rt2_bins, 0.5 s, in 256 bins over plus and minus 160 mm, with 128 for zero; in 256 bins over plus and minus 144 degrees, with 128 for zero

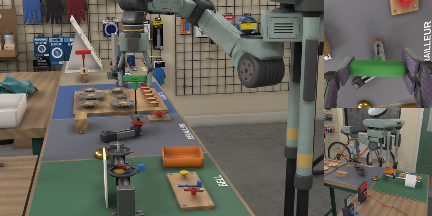R 609 73 152, 0 0 -100, -100 -8 0, 73. Base. Camera 309 1680 452, 13 -96 -23, -99 -13 -1

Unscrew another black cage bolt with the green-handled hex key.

0 128 129 128 128 128 170 120 128 128 128
